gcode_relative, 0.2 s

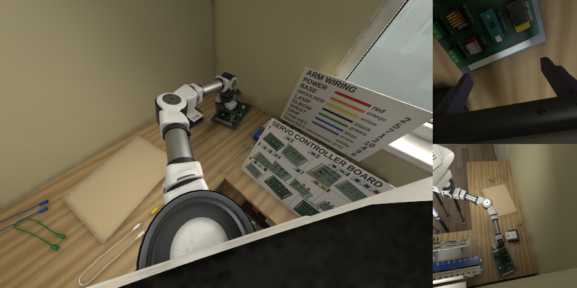R 834 -228 81, -1 3 -100, -84 -54 -1, 100. Base. Head -15 55. Camera 240 -18 689, 56 -15 -82, -26 -97 0

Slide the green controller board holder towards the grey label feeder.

G91 G1 X-1.3 Y-21.9 Z0.1 A2.4 B1.8 C-14.4 S100.4
